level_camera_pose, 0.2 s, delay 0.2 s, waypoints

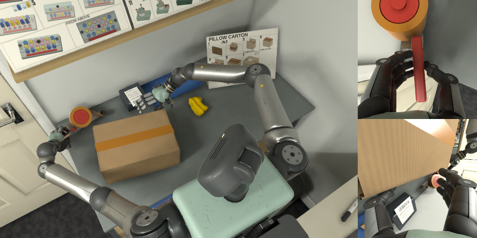R -147 1097 784, -67 66 -35, -58 -75 -30, 88, tips 0 -54 145, 23 52 147, 0 51 147, -23 52 147. L -559 1205 700, -7 70 71, 49 65 -59, 17, tips 0 20 145, 23 -17 146, 0 -14 144, -23 -10 142. Camera 1258, 0 83 56, 100 -1 0
R463774446433566465442425470088t500500500i500500500m500500500r500500500 L360801425493570571549565441017t500500500i500500500m500500500r500500500

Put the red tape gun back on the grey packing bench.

R461761452430566473438425476080t500506500i500495500m500495500r500494500 L361804426508588547557534425002t500476489i500513495m500508498r500512494
